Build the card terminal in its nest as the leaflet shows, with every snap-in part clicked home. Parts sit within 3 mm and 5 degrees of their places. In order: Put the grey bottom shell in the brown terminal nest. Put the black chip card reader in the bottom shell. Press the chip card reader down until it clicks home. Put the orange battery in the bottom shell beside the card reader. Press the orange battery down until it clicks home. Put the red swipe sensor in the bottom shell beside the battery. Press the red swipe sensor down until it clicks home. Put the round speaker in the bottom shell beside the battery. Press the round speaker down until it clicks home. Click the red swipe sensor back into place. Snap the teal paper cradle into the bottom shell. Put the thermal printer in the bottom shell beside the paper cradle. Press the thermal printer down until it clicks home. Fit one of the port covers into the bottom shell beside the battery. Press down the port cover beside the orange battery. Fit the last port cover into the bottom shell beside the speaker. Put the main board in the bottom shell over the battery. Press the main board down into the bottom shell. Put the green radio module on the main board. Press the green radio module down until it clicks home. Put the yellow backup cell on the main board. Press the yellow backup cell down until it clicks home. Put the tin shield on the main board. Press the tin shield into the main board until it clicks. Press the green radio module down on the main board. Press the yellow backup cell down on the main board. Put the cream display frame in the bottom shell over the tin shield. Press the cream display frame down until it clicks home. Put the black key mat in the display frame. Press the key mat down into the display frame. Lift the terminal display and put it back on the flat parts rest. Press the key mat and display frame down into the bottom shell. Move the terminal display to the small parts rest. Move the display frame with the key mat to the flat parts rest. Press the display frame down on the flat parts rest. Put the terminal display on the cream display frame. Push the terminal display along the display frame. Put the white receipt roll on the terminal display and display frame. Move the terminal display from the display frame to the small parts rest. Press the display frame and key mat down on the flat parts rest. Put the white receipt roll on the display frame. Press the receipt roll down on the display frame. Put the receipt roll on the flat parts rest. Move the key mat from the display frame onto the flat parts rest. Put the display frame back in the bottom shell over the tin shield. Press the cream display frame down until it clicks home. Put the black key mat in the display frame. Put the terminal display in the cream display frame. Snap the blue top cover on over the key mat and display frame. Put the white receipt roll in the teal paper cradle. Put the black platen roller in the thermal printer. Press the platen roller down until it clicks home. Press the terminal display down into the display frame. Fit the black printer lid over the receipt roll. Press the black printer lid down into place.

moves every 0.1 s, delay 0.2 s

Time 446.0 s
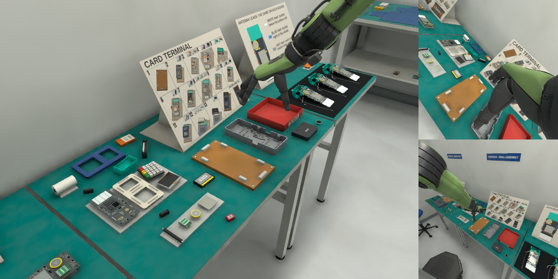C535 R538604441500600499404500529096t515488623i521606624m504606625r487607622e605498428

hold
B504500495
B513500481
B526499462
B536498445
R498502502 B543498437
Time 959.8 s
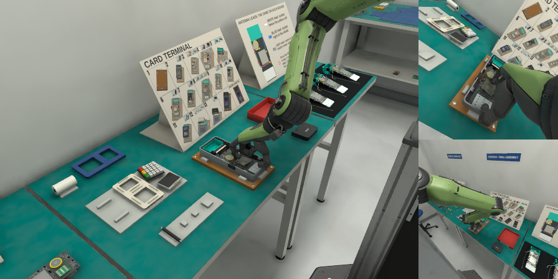C535 R529648431503600493419506558034t517515607i515585610m506543574r490540566e574554476

R497501503t501510499i503479496m500500497r500500497
Rt501514497i503477494r500500497
R502500498499500500500m500500497r500500497
Rt500506497i502482492m500500497r500500497
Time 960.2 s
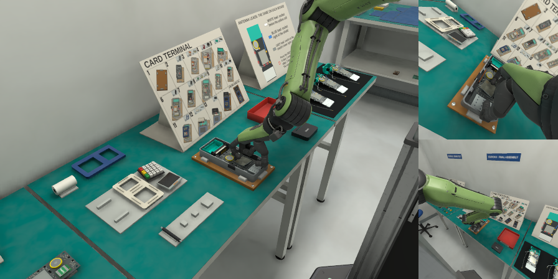C535 R529648432502600494419505559025t516522607i516581610m506544573r490540564e574554476

Rt501502499m500500497r500500497
Rt500501500m500500497r500500497
R504498497t500500501m500500497r500501497
R501498499500500501500t500499501i503485495m500500497
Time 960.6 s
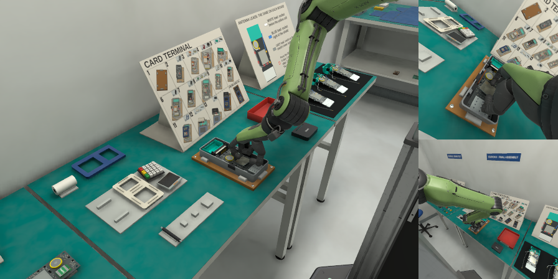C535 R528648432502600494419505558013t517533603i516578609m506544568r490540560e573553476

R500498500t500497501i502488496m500500497r500501498
Rt499496500i501492497m500501498r500501498
Rt499494500i500496498m500501498
Rt499493501i500497498r499501499
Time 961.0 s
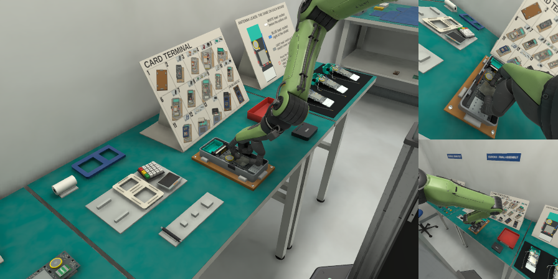C535 R528649433501600494419505558014t517530605i517576608m506544565r490541557e573553477

Rt499491502i500498500m500499508r500499507
R500499499t500495501m500499508r500498508
R498500502r500499506
R500500500m500500505r500499505
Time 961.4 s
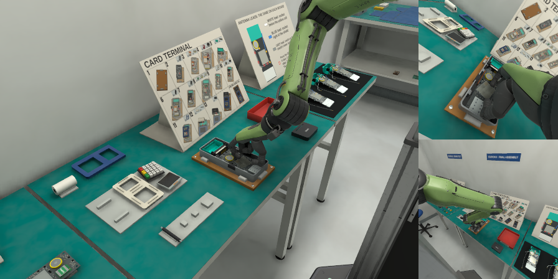C535 R528648433501600493419505558021t516522606i516574607m507544565r490542557e573553477

hold
Rr500500502
hold
hold
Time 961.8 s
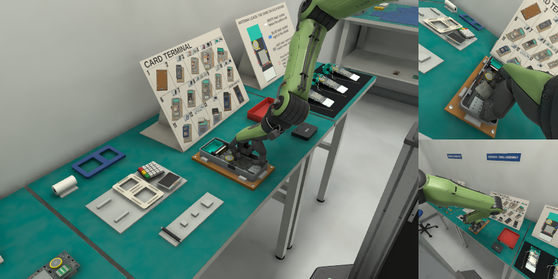C535 R528648433501600493419505558023t516520606i516574608m507543574r490540566e573553477

hold
hold
hold
hold
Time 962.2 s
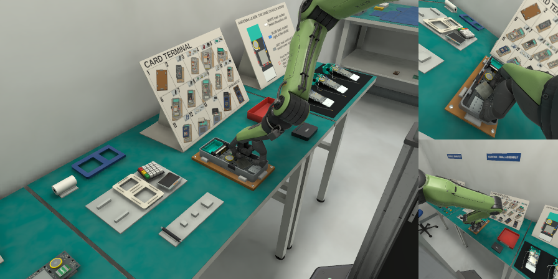C535 R528648433501600493419505558023t516520606i516574608m506543574r490540566e573553477

hold
hold
hold
hold
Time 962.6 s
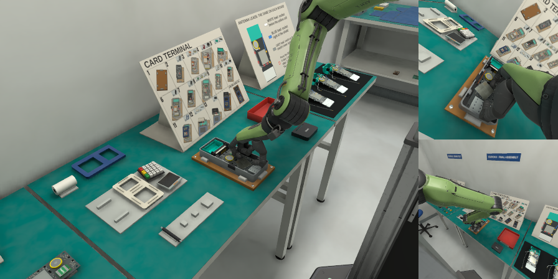C535 R528648433501600493419505558023t516520606i516574608m506543574r490540566e573553476

hold
hold
hold
hold
hold
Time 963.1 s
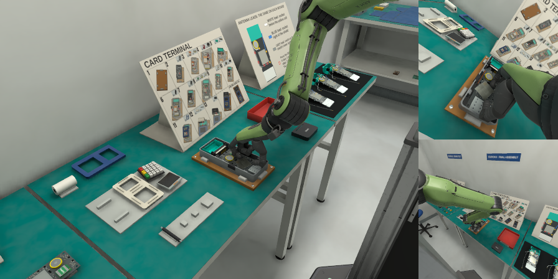C535 R528648433501600493419505558023t516520606i516574608m506543574r490540566e573553477

hold
hold
hold
hold
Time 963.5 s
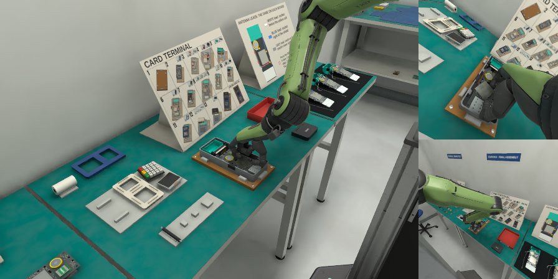C535 R528648433501600493419505558023t516520606i516574608m506543574r490540566e573553477

R500498500
R500493500e500493500
R500485500e500485500
R500479499e500479500
R500479499e501479500
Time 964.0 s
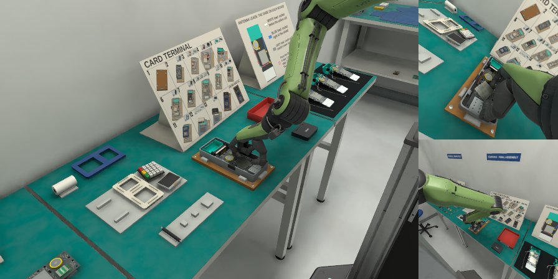C535 R528647433501600494419504558023t516520606i516574608m506543574r490540566e573552477

R500484500e502484499
hold
hold
hold
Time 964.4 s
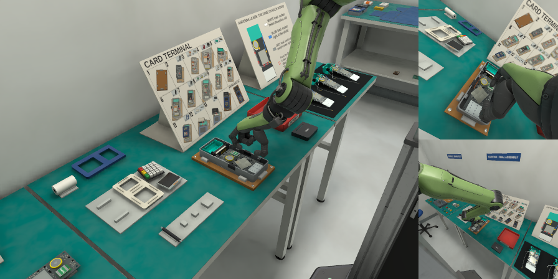C535 R528639433501600493419505558023t516520606i516574608m506543574r490540566e573544477

hold
hold
Rt505503502i500504502m500500502
Rt525515504i500522507m499501517r500499508
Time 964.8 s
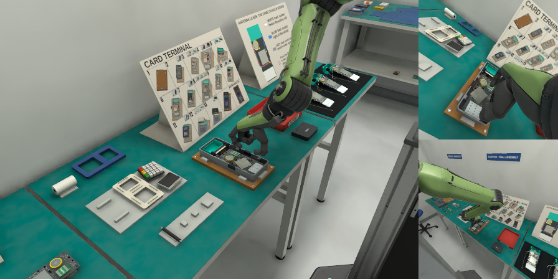C535 R528639433501600493419505558023t516520606i516574608m506543574r490540566e573544476

Rt544534497i502542505m497533547r498511537
Rt544552482i508556490m497586540r495555552
Rt522559469i508543483m499603505r493598524
Rt497551468i507519489m501572478r495585495
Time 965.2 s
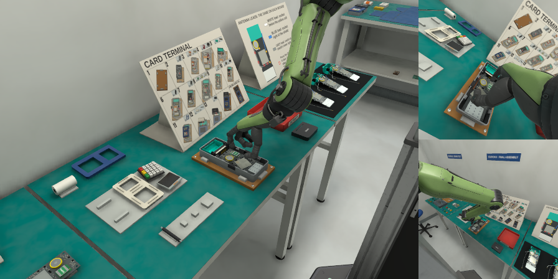C535 R528639433501600493419505558026t553543609i517608616m504560614r489544594e573544476

Rt489529481i504507494m501520488
Rt492510494i501499502m500501499
Rt496493507i494476519m500475515r500495504
Rt492478514i490443528m500425511r503449517
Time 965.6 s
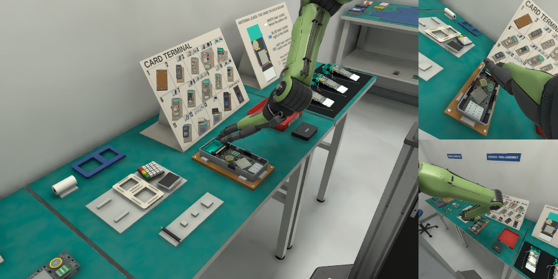C535 R528639433501600493419505558027t562601574i526640600m504647608r483639604e573544476

Rt481464512i492425520m501407480r506410494
Rt469457500i498436504m502431452r507418456
Rt472465493m502473458r504458449
Rt482481494i502484496m501495481
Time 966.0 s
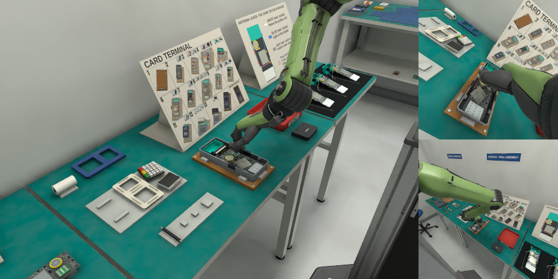C535 R528639433501600493419505558000t546574589i515573629m505556606r487562610e573544476

Rt492491497i500496499r500499492
Rt496496498i501496499m500500498r500500497
R495502498501501500500
R486506496502502501500t499499499i500499500
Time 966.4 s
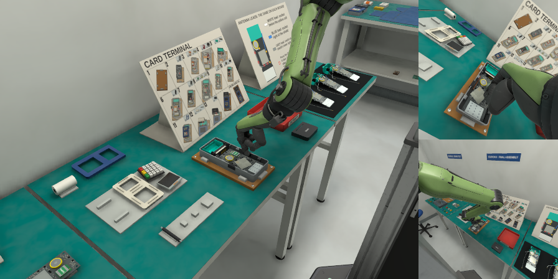C535 R528639433501600493419505558000t522546581i517549625m506544575r490540568e573544476

R479510493503502501500
R478511491504502500500i499501500
R484508492503502500500
Ri500501500
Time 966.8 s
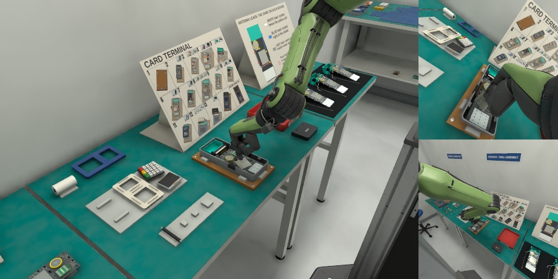C535 R522642431500600497420502560000t521544580i517548624m506544574r490540566e574549473

hold
R500499501i500502501
hold
hold
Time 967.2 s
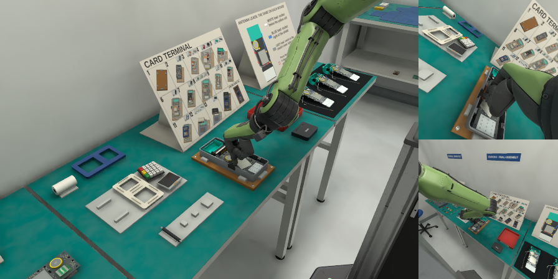C535 R519643429500600499421501562000t521544580i518546624m506544574r490540566e574555469

R500499500
R500498500
hold
hold
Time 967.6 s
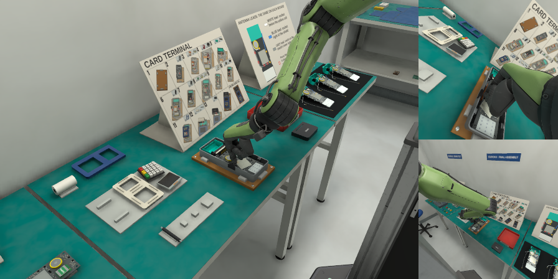C535 R519643429500600499421500561000t521544580i518548625m506544574r490540566e574554469

hold
R500501500
R500503501
hold
hold
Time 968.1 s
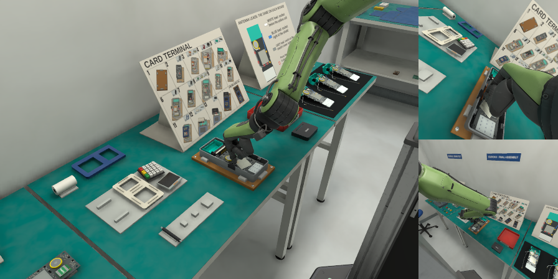C535 R519643429500600499421500561000t521544580i518548625m506544574r490540566e574554469

hold
R500500500
R500501500
R500502500
R500503500
R500503500e500503500
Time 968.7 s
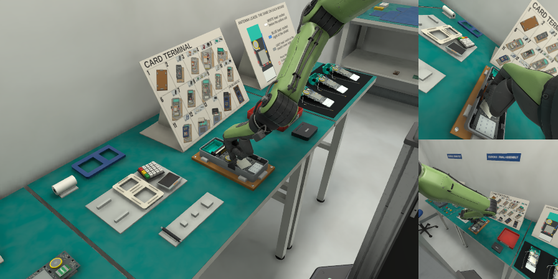C535 R519644430500600499421501561000t521544580i518548625m506544574r490540566e574555469

hold
hold
hold
hold
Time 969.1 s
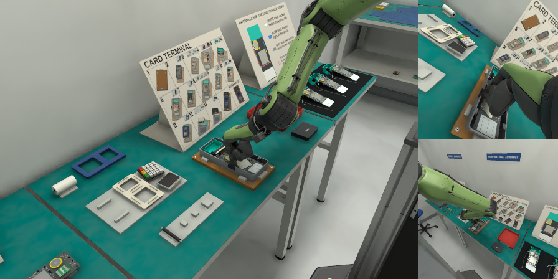C535 R519645430500600499421501562000t521544580i518548625m506544574r490540566e574556469

hold
R502500499
R504500498500500499500
R505500498
R504500498
R503500497
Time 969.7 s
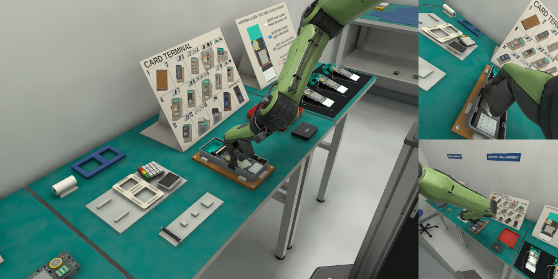C535 R520645429500600499421501561000t521544580i518548625m506544574r490540566e574556469

R502500496
R502500496499501500500
R503500496
R503500496500500499500
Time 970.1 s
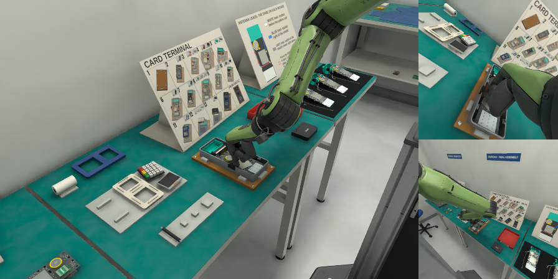C535 R521645428501600498421502562000t521544580i518548625m506544574r490540566e575557469

R502500496
R503500495
R503500496499500499500
R502500497
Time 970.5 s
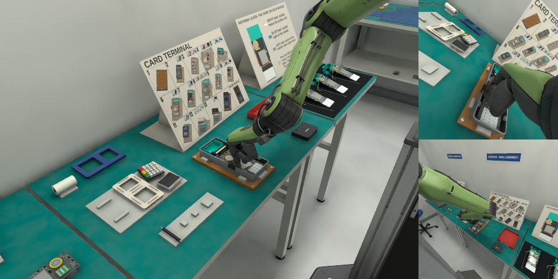C535 R522645427502600498422503562000t521544580i518548625m506544574r490540566e576558468

R501500499500500500500
hold
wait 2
R502500500
R504500499
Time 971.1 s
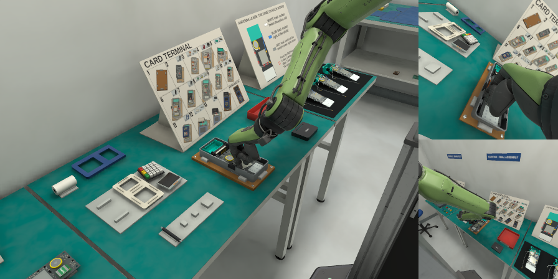C535 R522645426502600497422503562000t521544580i518548625m506544574r490540566e576558468

R505500500500500499500
R505500502
R506499503
R505499502
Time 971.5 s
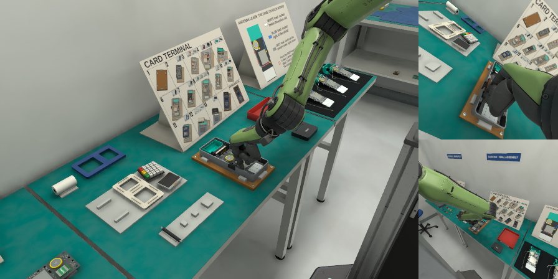C535 R524645426503600498422504562000t521544580i518548625m506544574r490540566e577558468

hold
hold
hold
R500497500
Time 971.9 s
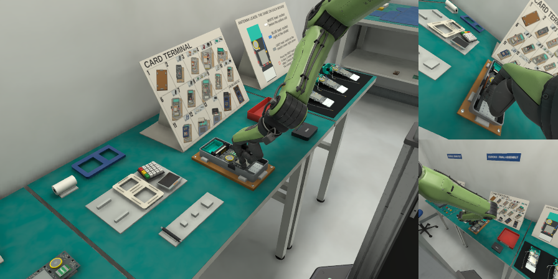C535 R525645427503600497422504562000t521544580i518548625m506544574r490540566e577557469

R500495499500500501500
R499496501
R500498503
R500499504
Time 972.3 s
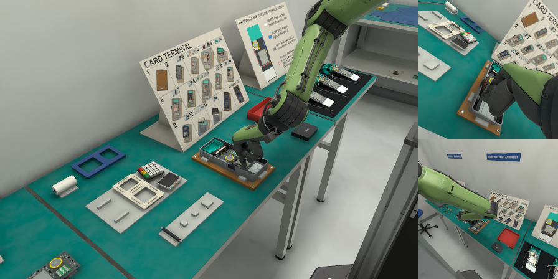C535 R525644426503600497422504562000t521544580i518548625m506544574r490540566e577556470

R501500505
R501500505500500500500
R501500505
R500499505
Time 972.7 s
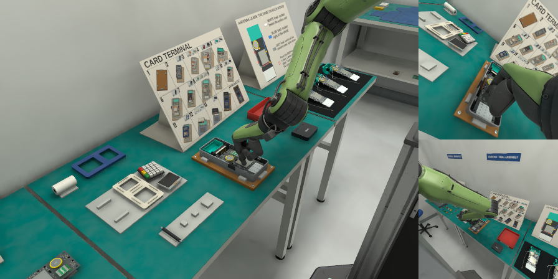C535 R525643428502600497421503562000t521544580i518548625m506544574r490540566e577555471

R501499505500500500500
R501500505
R501500505500500500500
R500500505
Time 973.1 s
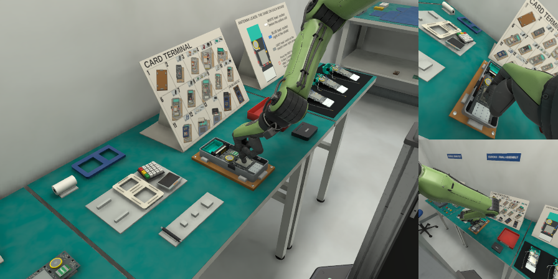C535 R526643430502600498421503562000t521544580i518548625m506544574r490540566e576553472

R501499504
R501499504
R501499504500500500500
R500500503
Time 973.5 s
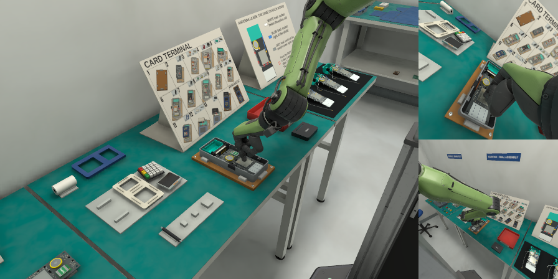C535 R526643432502600498421503562000t521544580i518548625m506544574r490540566e576551473

hold
hold
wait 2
R500501500
R500502500
